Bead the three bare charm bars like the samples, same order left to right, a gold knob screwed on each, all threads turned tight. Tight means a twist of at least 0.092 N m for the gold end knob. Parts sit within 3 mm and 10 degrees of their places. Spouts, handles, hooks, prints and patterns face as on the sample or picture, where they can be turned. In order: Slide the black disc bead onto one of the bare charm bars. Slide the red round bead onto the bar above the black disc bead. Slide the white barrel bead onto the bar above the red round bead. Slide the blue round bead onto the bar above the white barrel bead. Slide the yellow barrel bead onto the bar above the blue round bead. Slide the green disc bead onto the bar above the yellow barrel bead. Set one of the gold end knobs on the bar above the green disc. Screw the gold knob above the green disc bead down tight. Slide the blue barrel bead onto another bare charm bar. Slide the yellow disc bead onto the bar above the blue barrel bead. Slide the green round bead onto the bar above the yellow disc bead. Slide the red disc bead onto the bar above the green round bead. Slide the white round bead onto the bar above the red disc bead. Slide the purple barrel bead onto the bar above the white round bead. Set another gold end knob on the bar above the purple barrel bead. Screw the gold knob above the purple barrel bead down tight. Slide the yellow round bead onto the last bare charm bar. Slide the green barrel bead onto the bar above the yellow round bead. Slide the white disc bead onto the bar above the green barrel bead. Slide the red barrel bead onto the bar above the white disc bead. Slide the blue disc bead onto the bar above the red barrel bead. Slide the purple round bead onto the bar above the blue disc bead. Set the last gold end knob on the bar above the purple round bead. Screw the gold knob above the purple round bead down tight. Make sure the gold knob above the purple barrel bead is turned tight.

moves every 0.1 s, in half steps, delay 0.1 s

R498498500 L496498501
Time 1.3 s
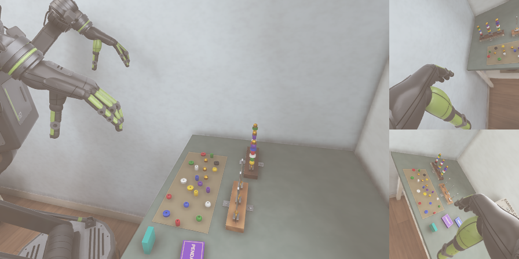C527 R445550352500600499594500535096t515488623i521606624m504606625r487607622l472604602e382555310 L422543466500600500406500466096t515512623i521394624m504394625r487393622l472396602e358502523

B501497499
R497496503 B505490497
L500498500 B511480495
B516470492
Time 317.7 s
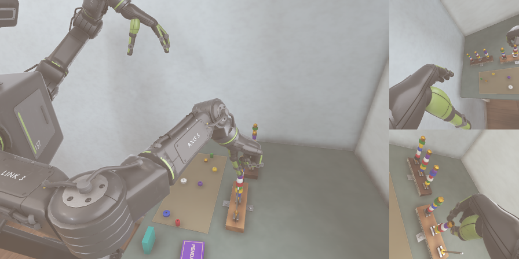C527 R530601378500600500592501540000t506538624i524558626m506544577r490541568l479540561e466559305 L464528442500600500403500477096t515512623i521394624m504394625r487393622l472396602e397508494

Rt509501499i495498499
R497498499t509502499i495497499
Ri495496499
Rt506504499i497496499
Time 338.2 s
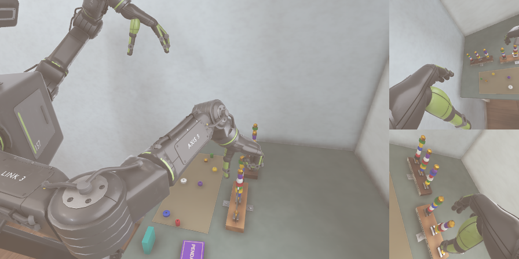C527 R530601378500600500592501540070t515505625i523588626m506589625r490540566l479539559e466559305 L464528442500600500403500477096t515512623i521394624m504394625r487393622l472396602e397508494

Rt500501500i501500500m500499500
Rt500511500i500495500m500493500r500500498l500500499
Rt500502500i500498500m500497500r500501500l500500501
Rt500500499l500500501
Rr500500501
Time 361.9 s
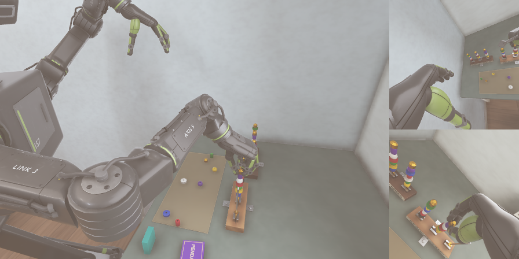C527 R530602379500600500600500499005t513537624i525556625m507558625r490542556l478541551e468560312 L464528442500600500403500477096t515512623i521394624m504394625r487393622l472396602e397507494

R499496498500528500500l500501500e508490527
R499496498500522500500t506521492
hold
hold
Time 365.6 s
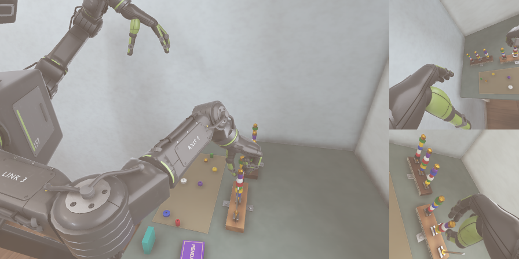C527 R531602379500600500592500540023t515528624i524566625m507566625r490541564l479539558e466560305 L464528442499600500403500477096t515512623i521394624m504394625r487393622l472396602e397507494

Rr500500501
Rt500505500i499496500m499495500
R496498500t500506500
Rt500506500i500496500m500495500
Rt500505500i500496500m500495500
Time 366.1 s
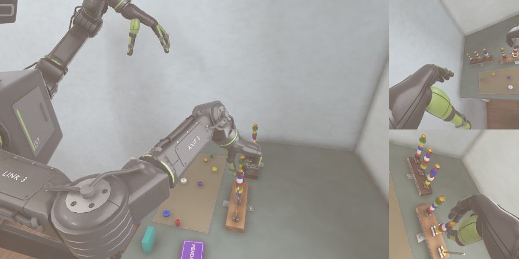C527 R530602379500600500592500540014t515532625i523562625m506561625r490541566l479539559e466561305 L464528442500600500403500477096t515512623i521394624m504394625r487393622l472396602e397507494

Rt500505500i500496500m500495500
Rt500500499i500496501m500499500
Ri500496500m500500499
Rt501511497i499497499m500495498
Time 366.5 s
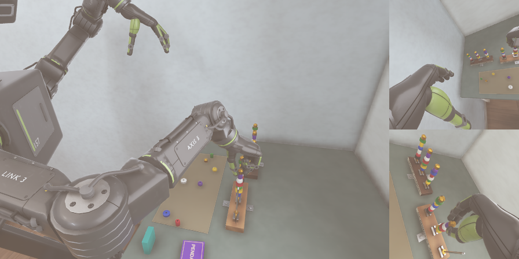C527 R530602379500600500592500540011t515534625i524559626m506559626r490541566l479539559e466561305 L464528442500600500403500477096t515512623i521394624m504394625r487393622l472396602e397507494

Rt502520494i498494497m500490496r500500497l501501498
Rt502520494
Ri499494497m499491496r500500497l501500497
Rr500500497l500500498
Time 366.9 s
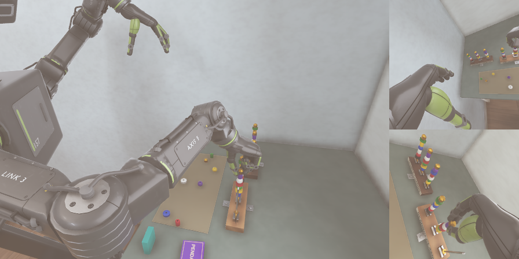C527 R530602379500600500592501540007t514536624i523558625m507559626r490541563l479539557e466561305 L464528442500600500403500477096t515512623i521394624m504394625r487393622l472396602e397507494

R498496501500512500500t503519493i499493497m499490495l500500498
R498496501500536500500t503521492i498492497m499489495r500500497l500500498e506490515
R498496501500550500500t503519493i499493498r500500497l500501498
R499496498500556500500t503517494i499494498m500490495l500501498
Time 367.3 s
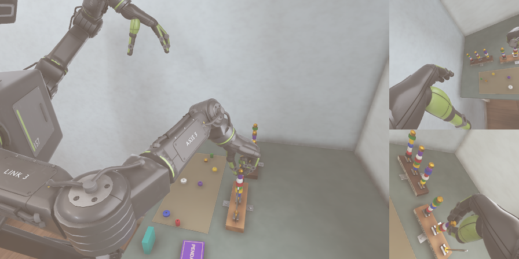C527 R530602379499600500598501519007t514536624i524557625m505559626r490540559l479540554e467559308 L464528442499600500403500477096t515512623i521394624m504394625r487393622l472396602e397507494

R499496498500544500500r500501497l500501498
Rt503518494l500501498
R498496501499504498500t503517494m499491496
Rr499501499l500501499
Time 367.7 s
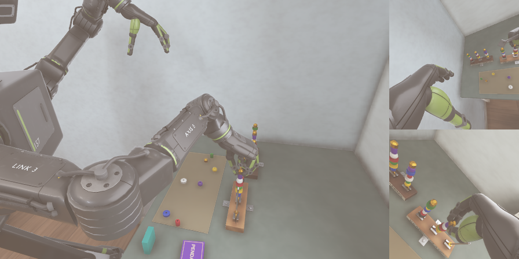C527 R530602379499600500600501499006t514536624i524557625m506558625r491541557l478541552e468559312 L464528442500600500403500477096t515512623i521394624m504394625r487393622l472396602e397507494

R497496499500500500500t503518493
R499496498500508500500t504517494r499501499
R500496500500524500500r500501499
R500496500500528500500t504518493i498493497
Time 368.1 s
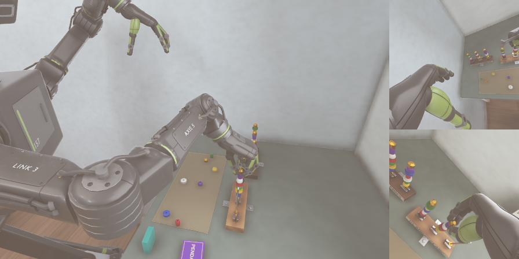C527 R530602379499600500600501491005t514537624i524557625m505557625r490542556l478542551e468559314 L464528442500600500403500477096t515512623i521394624m504394625r487393622l472396602e397507494

Rt504520492i498492497m500490496
Rt505522491i498491497m500489495
Rt506524490
hold
R497496499500508500500i497491496m500488494
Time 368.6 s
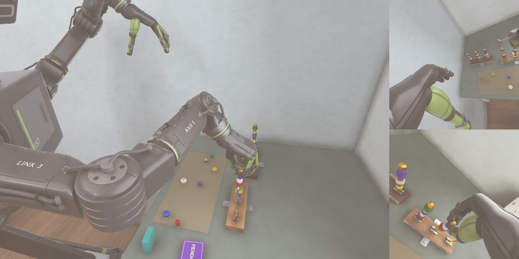C527 R530602379499600500599501485005t513537624i524556625m505557625r490543556l478542551e469559315 L464528442500600500403500477096t515512623i521394624m504394625r487393622l472396602e397507494

R497496499500522500500
R498496501500522500500
R497496499500512500500t508523491
hold
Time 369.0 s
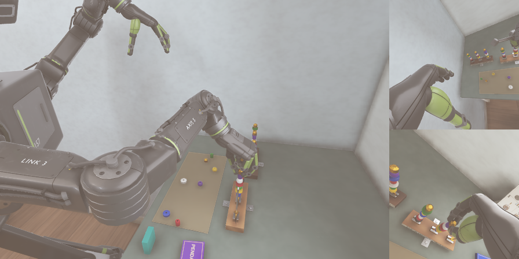C527 R530602379499600500596501473005t512537624i523556624m506558625r490543556l478542551e469559318 L464528442499600500403499477096t515512623i521394624m504394625r487393622l472396602e397507494

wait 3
R497494499
hold
hold
R499494498500508500500t510523490e501494508
R499494498500514500500e504488516
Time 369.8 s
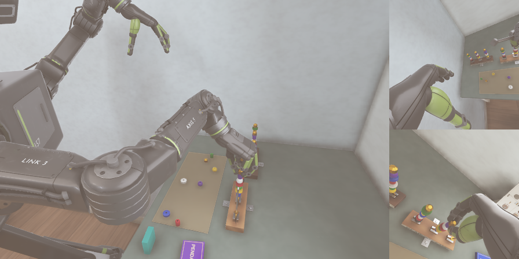C527 R530602379499600500596501471005t512537624i523557624m506558625r490543556l478542551e469559319 L464528442500600500403500477096t515512623i521394624m504394625r487393622l472396602e397506494

R499494498499512498500
hold
hold
hold
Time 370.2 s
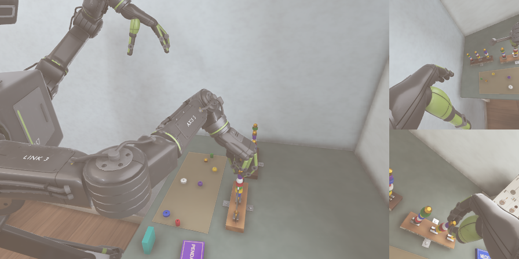C527 R530602379500600499594500466005t512537624i523556624m506558625r490543556l478542551e470558320 L464528442500600500403500477096t515512623i521394624m504394625r487393622l472396602e397507494

R499494498500508500500
R497494499500516500500
hold
Rt511524490
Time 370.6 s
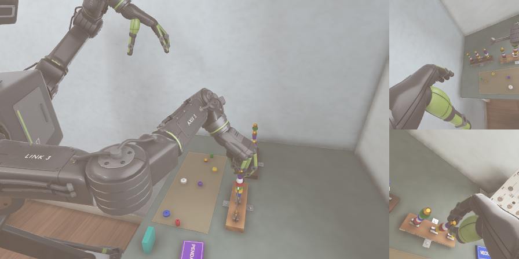C527 R530602379500600499592500460005t512537624i523556624m506558625r490543556l478542551e470558322 L464528442500600500403500477096t515512623i521394624m504394625r487393622l472396602e397507494

hold
R499494498
hold
Rt508518493i498493497m500490495
R499494498500498500500t503506498i499498499m500496498
R499494498500494500500t500499500i500501500m500501500
R497494499500486500500t500497500i500503500m499503500
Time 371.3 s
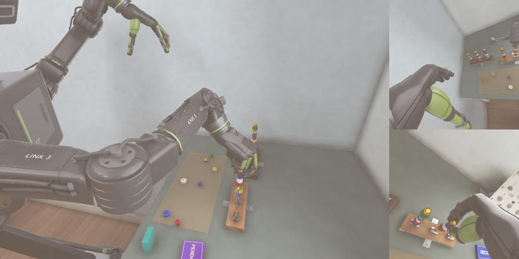C527 R530602379499600499592500461008t513535624i523557624m506559626r490543556l478542551e470558321 L464528442500600500403500477096t515512623i521394624m504394625r487393622l472396602e397507494

R497496499500476500500t500496500i500505500m500505500
R497498499501456502500t501494499i500508500m500507499r500500503l500498504
R497500499501438502500t502495500m500504500r500499503l500499503
R497500499503430501500t502497500i500502501r500498507l501498506
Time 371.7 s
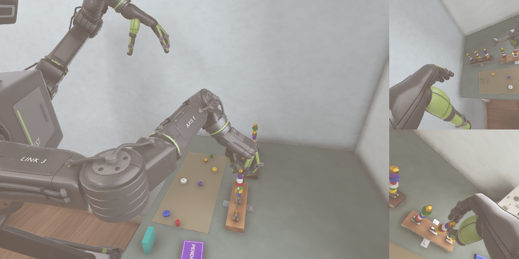C527 R530602379499600499599501486020t513530624i523564625m506565625r490542557l478540553e468559314 L464528442500600500403500477096t515512623i521394624m504394625r487393622l472396602e397507494

R497500499502432499500r500499503l501499504
R497500499500458500500i500499500r500500502l500500503
R496498501500486500500r500500502l500500502
hold
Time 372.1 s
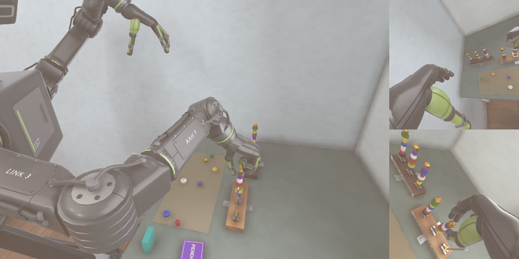C527 R530602379499600500597501525022t515528624i523565625m506566626r490541562l478539558e467560308 L464528441500600500403500477096t515512623i521394624m504394625r487393622l472396602e397507494

R497498499r500500502
Rt500504500i500497500m500495499r500499503l501500501
hold
R497500497t500504500i500497500m500495500
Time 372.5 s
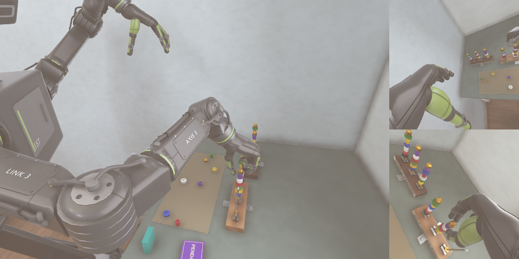C527 R530602379499600500597501525019t515530624i523563625m506563625r490540565l479539559e466560307 L464528442500600500403500477096t515512623i521394624m504394625r487393622l472396602e397507494

Rt500504500i500496500m500496500
Rt500504500m500496500
Rt500504500i500496500m500501500
Rt500499500i500501500m500499500
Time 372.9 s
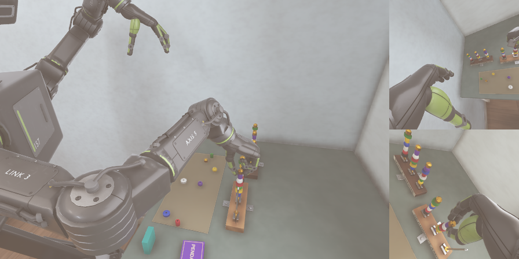C527 R530602379499600500597501525011t515534624i524559625m506560626r490540566l479539559e466560307 L464528442500600500403500477096t515512623i521394624m504394625r487393622l472396602e397507494

Rt501508497i499497499m500495498r500500499l500500499
Rt502515494i499493497m500491496r500500497l500500497
Rt501509497i499495498m500494497
Rt500510496i499495498m500494497r500500497l501500497
Rt500513496i499494498m500493497r500500497l501501498
R498496501502502499500t501514495r500500497l501501498
R498496501502522499500r500500497l500500498e505492513
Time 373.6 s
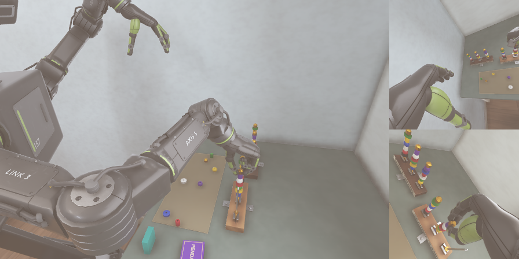C527 R530602379499600500597501524008t516536623i523559625m506559625r490540561l479540555e466560307 L464528442500600500403500477096t515512623i521394624m504394625r487393622l472396602e397507494

R498496501500544500500r500500497l500500498
R498496501500554500500m499492497l500500498
R498496501500552500500t501515495i499494498r500501498l500501498
R500494500500532500500t503517494i498493498m499491496
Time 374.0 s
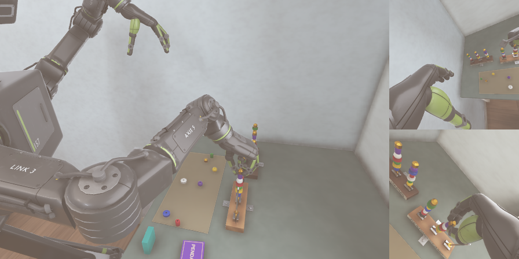C527 R530602379499600501600501493007t514536623i524558624m506558625r490540558l479540553e468559314 L464528442500600500403500477096t515512623i521394624m504394625r487393622l472396602e397507494

Rt504515495i499494498m500493496r500501499l500501499
Rt505517494m500491496r499501499l500501499
Rt505519492i498493497
R497496499500504500500t505521492m500490496r500501499
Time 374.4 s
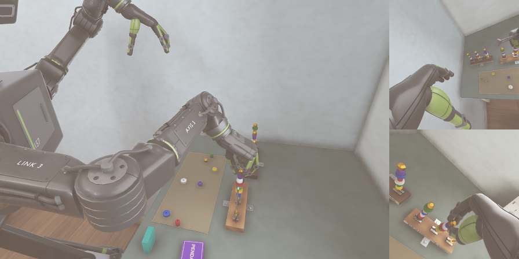C527 R530602379499600501599501484006t513536623i524557624m506558625r490541557l478541551e469559315 L464528442500600500403500477096t515512623i521394624m504394625r487393622l472396602e397507494

R497496499500518500500i498492497m500490495r500502499
R499496498500528500500t506520492
R499496498498520501500
hold
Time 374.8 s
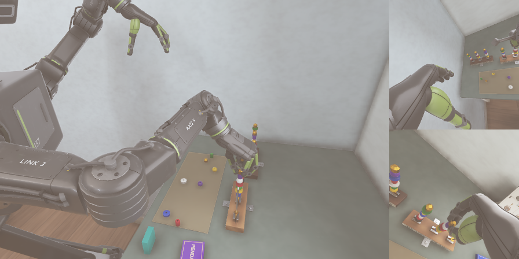C527 R530602379499600501596501471006t512537623i524556624m507558625r490543556l478542551e469559319 L464528442500600500403500477096t515512623i521394624m504394625r487393622l472396602e397507494

R497496499499502498500
hold
Rt508520492i498493497
R499496498501502502500
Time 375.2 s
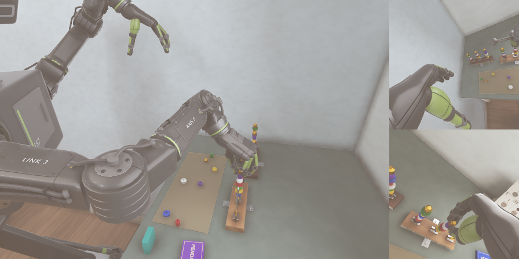C527 R530602379500600500595500470006t512537623i524557624m507558625r490543556l478542551e469559319 L464528442500600500403500477096t515512623i521394624m504394625r487393622l472396602e397507494

R499494498501508502500
R497494499500514500500
R497496499499512498500
Rt509521491m498489494
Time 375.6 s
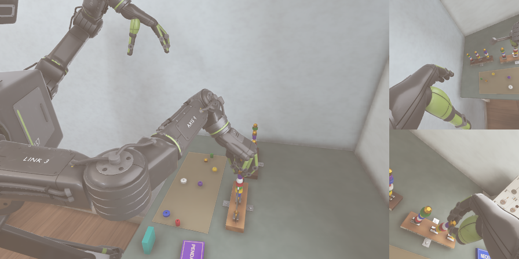C527 R530602379499600500593501464006t512537623i524557624m507558625r490543556l478542551e470559321 L464528442500600500403500477096t515512623i521394624m504394625r487393622l472396602e397507494

hold
hold
R499494498500508500500e501492508
R499494498500514500500t510520492i498492497m501490496e504488516
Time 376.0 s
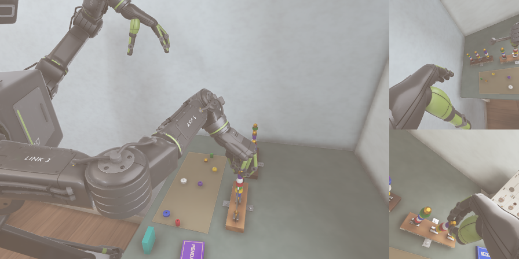C527 R530602379500600500593500462005t513537623i524557624m505557624r490543556l478542551e470559321 L464528442500600500403500477096t515512623i521394624m504394625r487393622l472396602e397507494

R500494500500512500500 Le502502499
Re502498510
hold
hold
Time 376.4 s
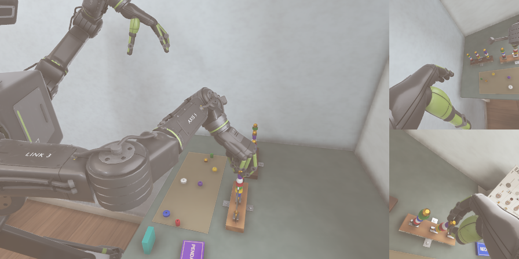C527 R530602379499600500590500456006t514537623i524557624m506558625r490543556l478542551e470558323 L464528442500600500403500477096t515512623i521394624m504394625r487393622l472396602e397508494

R500496500500496500500t507516494i498493498m499492496
R499496498500492500500t502505498i499498499m500497498
R499496498502486499500t500499500i500501500m500501500
R499496498503478501500t500497500i500503500m501503500
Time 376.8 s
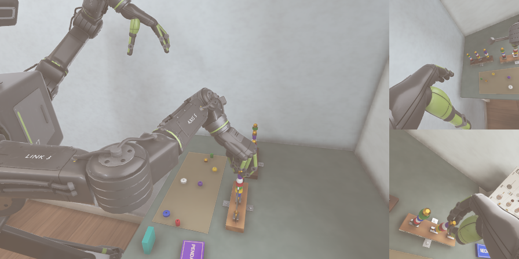C527 R530602379499600500592500461007t514536623i524557624m506558625r490543556l478542551e470558321 L464528442500600500403500477096t515512623i521394624m504394625r487393622l472396602e397507494

R497496499501464502500t500496500i500505500m500505500
R497498499500452500500t501495500i500507500m500507500r500498504l500498504
R497500499500444500500t501495501i500504501r500499504l500499503
R497500499500448500500t501497501i500502501m500502501r500498507l501498506
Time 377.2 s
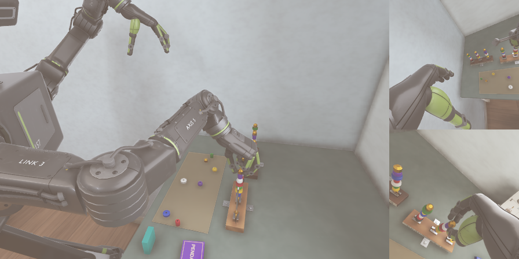C527 R530602379499600500599501489019t514530624i524564625m506565625r490542558l478540553e468559313 L464528442500600500403500477096t515512623i521394624m504394625r487393622l472396602e397507494

R497498499502468499500
Rr500499505l501499504
R498498501500498500500i500501500r500500502
Rr500500502l500500502
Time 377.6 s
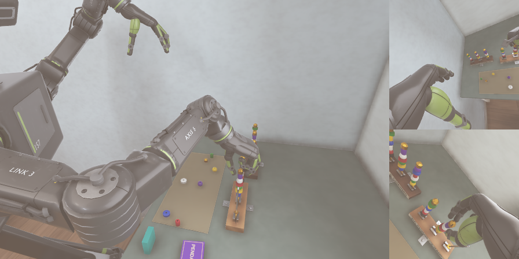C527 R530602379499600500600501510022t514528625i524564625m506565626r490540565l479539558e467560310 L464528442500600500403500477096t515512623i521394624m504394625r487393622l472396602e397507494

Rl500500501
hold
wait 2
R498500501
hold
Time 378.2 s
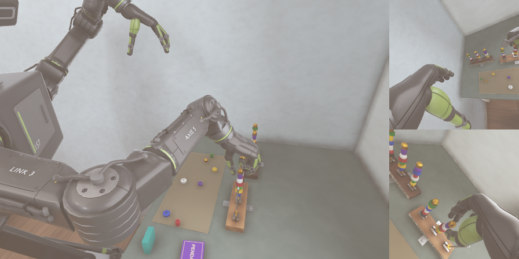C527 R530602379499600500600501510022t514528625i524565625m506565626r490540566l479539560e467560310 L464528442500600500403500477096t515512623i521394624m504394625r487393622l472396602e397507494

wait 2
R497496499t501506500i500495500m500494500
R497494497
Rt500506500i500494500m500494500
Rt500505500i499494500m500494500
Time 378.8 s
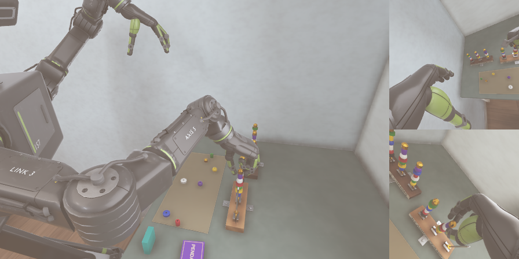C527 R530602379499600500600501510013t515533625i524561626m506560626r490540566l479539560e467560310 L464528442500600500403500477096t515512623i521394624m504394625r487393622l472396602e397507494

Rt500505500i500494500m500499499
Rt500500499
Rt501511496i499495498m500493497r500500499l500500499
Rt502519493i498492497m500489496r500500497l501500497
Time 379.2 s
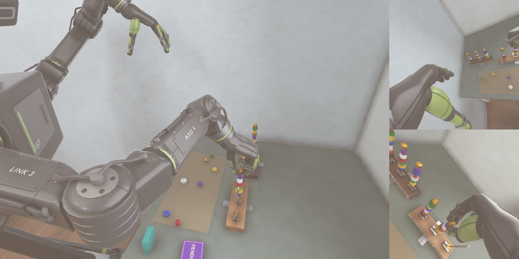C527 R530602379499600500600501509010t515534625i525557626m506560626r490540566l479539560e467560310 L464528442500600500403500477096t515512623i521394624m504394625r487393622l472396602e397507494

Rt502520493i497492496m499489496
Rr500500497l501501497
Ri498491496r500500497l501500497
R498496501499504498500l500500498
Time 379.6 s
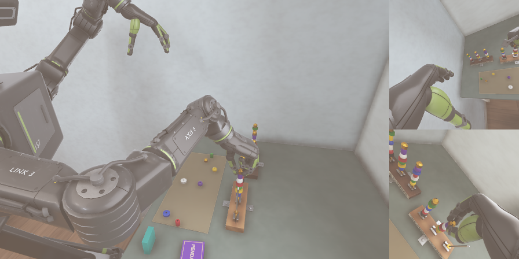C527 R530602379499600500600501509006t516536624i523557625m505557625r490540562l479539556e467560310 L464528442500600500403500477096t515512623i521394624m504394625r487393622l472396602e397507494

R498496501499524498500r500500497l500500498
R497496499500544500500e508492533
R498496501500554500500r500501497l500501498
R500496500500552500500
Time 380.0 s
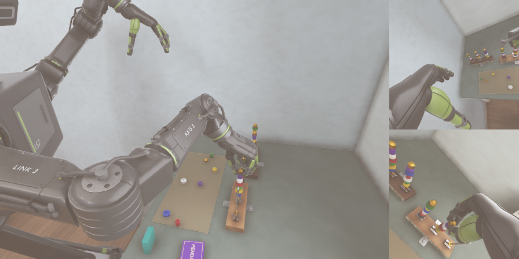C527 R530602379499600500599501487005t514537624i524557625m505557625r490540559l479539554e469559316 L464528442500600500403500477096t515512623i521394624m504394625r487393622l472396602e397506494

R497496499500532500500t504520493l500501498
Rt505522491i497491496m500489494r499501498
Rt507524490i497489496m500487494l500501499
Rt507525489i497489495m500486493r500501499
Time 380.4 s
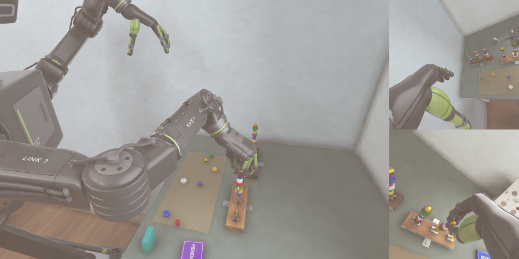C527 R530602379499600500595501468005t512537624i524556625m505558626r490542556l478541551e469559319 L464528442499600500403500477096t515512623i521394624m504394625r487393622l472396602e397507494

R499496496500504500500r500502499
R499496498500516500500t508525489i497488495l500501500
R499496498500526500500
R499494498500520500500
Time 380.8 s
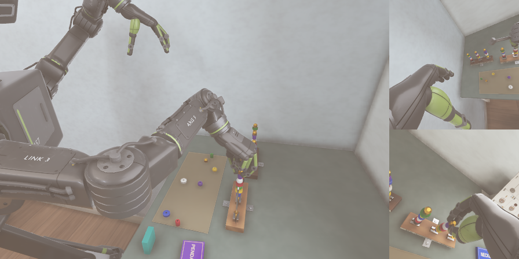C527 R530602379499600500591501459004t512537624i524555625m505558626r490543556l478542551e470559322 L464528442500600500403500477096t515512623i521394624m504394625r487393622l472396602e397507494

hold
hold
R499496496500514500500
R499496496499526498500t510526489i497490496
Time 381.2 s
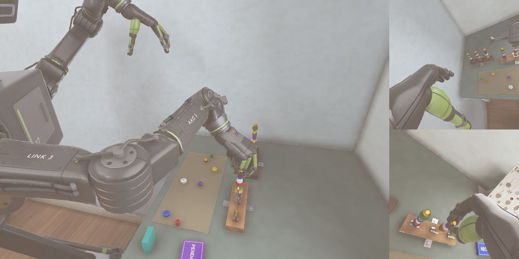C527 R530602379499600500588501453004t511537624i524555625m505558626r490543556l478542551e470559324 L464528442500600500403500477096t515512623i521394624m504394625r487393622l472396602e397507494

R499496496499520498500
R499496496500508500500
hold
Rt512526488
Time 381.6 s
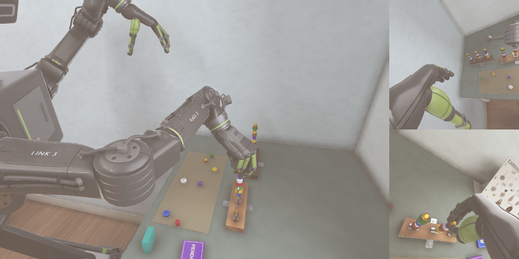C527 R530602379500600500584500445004t510537624i523555625m505558626r490543556l478542551e470559326 L464528442500600500403500477096t515512623i521394624m504394625r487393622l472396602e397507494

Rt510520493i498492497m500488495
R498496494500498500500t503507498i499497499m500496498
R498496494500492500500t500499500i500501500m500501500e502490493
R498496494500486500500t500497500i500503500m500503500e499494485
R496496495500476500500t501496500i500505500m500505500
